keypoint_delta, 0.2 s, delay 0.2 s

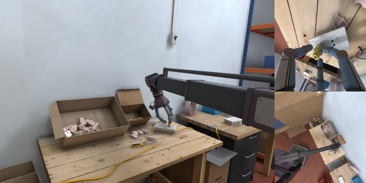R 192 318 990, 40 91 -5, -25 17 95, 37, tips 0 -32 146, 13 8 147, -28 16 147. Camera 392, 1 16 99, 100 -5 0

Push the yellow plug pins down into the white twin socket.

R498456500503499505505498496t500500500i500500499m501500499
